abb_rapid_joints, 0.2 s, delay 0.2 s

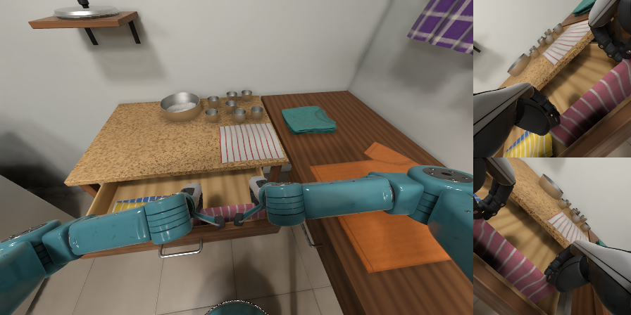R joints 79 30 -93 127 27 -91 89, 445 -59 784, 1 0 -100, 99 13 1, 0, tips 12 47 121, 20 54 125, 3 55 125. L joints 52 33 -69 135 12 -108 81, 423 116 783, 1 0 -100, -99 -12 -1, 0, tips 15 -44 122, 20 -54 125, 3 -51 123. Torso joints 203. Base. Head 0 47. Camera 193 0 1256, 68 0 -73, 0 -100 0
T_ROB_R: MoveAbsJ [78.6,30.1,-92.8,127.0,26.5,-90.7,89.3], vmax, fine, tool0;
T_ROB_R: g_MoveTo 0.0;
T_ROB_R: Set_thumb [11.8,47.1,121.0];
T_ROB_R: Set_index [19.8,54.0,124.9];
T_ROB_R: Set_middle [2.5,55.1,124.5];
T_ROB_L: MoveAbsJ [52.4,33.2,-69.3,134.8,12.2,-107.8,80.7], vmax, fine, tool0;
T_ROB_L: g_MoveTo 0.0;
T_ROB_L: Set_thumb [15.3,-44.4,122.2];
T_ROB_L: Set_index [20.3,-54.0,125.0];
T_ROB_L: Set_middle [3.5,-51.1,122.7];
Set_torso [203.1];
Set_base [0.0,0.0,0.0];
Set_head [0.0,46.9];

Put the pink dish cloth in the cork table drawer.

T_ROB_R: MoveAbsJ [77.1,29.5,-93.4,120.8,24.6,-85.4,87.3], vmax, fine, tool0;
T_ROB_R: Set_thumb [19.1,69.3,109.6];
T_ROB_R: Set_index [19.8,33.7,114.8];
T_ROB_R: Set_middle [4.3,44.5,119.3];
T_ROB_L: MoveAbsJ [51.6,34.1,-69.3,129.2,11.2,-101.3,79.5], vmax, fine, tool0;
T_ROB_L: Set_thumb [18.9,-69.6,108.8];
T_ROB_L: Set_index [19.7,-33.3,114.8];
T_ROB_L: Set_middle [4.4,-44.5,119.7];
Set_base [-0.1,0.0,0.0];
Set_head [0.0,47.1];
